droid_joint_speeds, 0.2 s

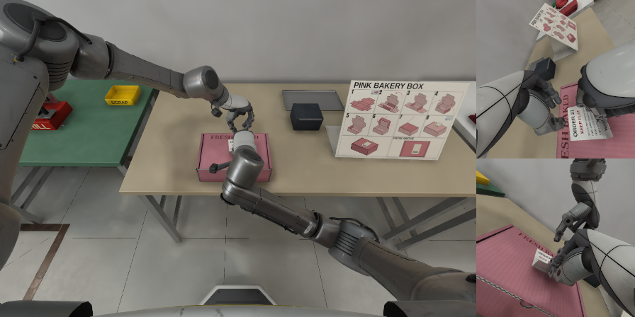R joints 27 14 -56 107 -24 -84 65, 603 -8 119, 38 -2 -93, 93 -1 38, 0, tips 17 43 134, 26 54 136, 7 57 135, -11 46 60. L joints 93 36 -118 76 -32 17 131, 682 -7 157, 2 -1 -100, -42 91 -2, 27, tips 15 -29 134, 26 -72 135, 7 -72 135, -11 -43 71. Torso joints 767. Base. Head 0 52. Camera 131 0 678, 61 0 -79, 0 -100 0

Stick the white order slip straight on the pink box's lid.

[0.00, 0.00, 0.00, 0.00, 0.00, 0.00, 0.00, 1.00, 0.000, 0.000, 0.000, 0.000, 0.000, 0.000, 0.000, 0.000, 0.000, 0.000, 0.000, 0.000, -0.01, 0.00, 0.00, 0.00, 0.00, 0.00, -0.01, 0.74, 0.000, 0.000, 0.000, 0.000, 0.000, 0.000, -0.005, 0.001, 0.000, 0.000, 0.000, 0.000, 0.000, 0.000, 0.000, 0.00, 0.00, 0.00]
